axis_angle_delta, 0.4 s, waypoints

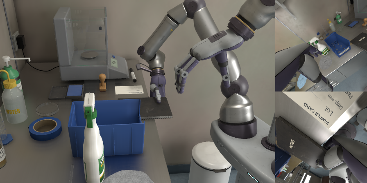R 326 -307 6, 31 95 -1, 0 -1 -100, 12, tips 17 36 137, 24 64 139, 5 66 138, -13 67 134. L 407 65 298, 0 0 -100, -93 36 0, 106, tips 17 12 136, 28 -115 137, 6 -116 138, -18 -116 134. Camera 840 607 643, -36 -80 -48, -91 41 1

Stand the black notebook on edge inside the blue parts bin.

right position: 0.1 0.1 0.0; rotation: 0.06 -0.55 -0.84 0.1; gripper: 0.0; thumb: 0.2 1.7 -0.6; index: -0.1 -1.3 -0.4; middle: 0.0 -0.6 -0.2; ring: 0.0 -0.6 -0.1
left position: 0.0 0.0 0.0
